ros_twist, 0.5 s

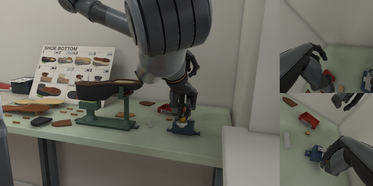R 437 -24 74, -1 0 -100, 97 25 -1, 4, tips 21 37 122, 24 51 122, 6 64 125, -13 41 59. L 541 70 176, 0 0 -100, -100 5 0, 26, tips 17 -17 108, 27 -75 109, 6 -43 75, -13 -40 66. Camera -98 -533 338, 57 78 -25, 81 -59 1

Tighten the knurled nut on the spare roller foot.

right_twist: {linear: {x: 0.000, y: -0.003, z: 0.017}, angular: {x: -0.01, y: 0.00, z: 0.19}}
right_gripper: {position: 0.020}
right_thumb: {thumb_x: -0.002, thumb_y: -0.030, thumb_z: 0.005}
right_index: {index_x: 0.003, index_y: 0.032, index_z: 0.004}
right_middle: {middle_x: 0.000, middle_y: 0.023, middle_z: 0.002}
right_ring: {ring_x: 0.000, ring_y: -0.001, ring_z: 0.005}
left_twist: {linear: {x: 0.000, y: -0.001, z: 0.000}, angular: {x: 0.00, y: 0.00, z: 0.00}}
left_gripper: {position: 0.026}
left_thumb: {thumb_x: 0.000, thumb_y: 0.000, thumb_z: 0.000}
left_index: {index_x: 0.000, index_y: 0.000, index_z: 0.000}
left_middle: {middle_x: 0.000, middle_y: 0.000, middle_z: 0.000}
left_ring: {ring_x: 0.000, ring_y: 0.000, ring_z: 0.000}
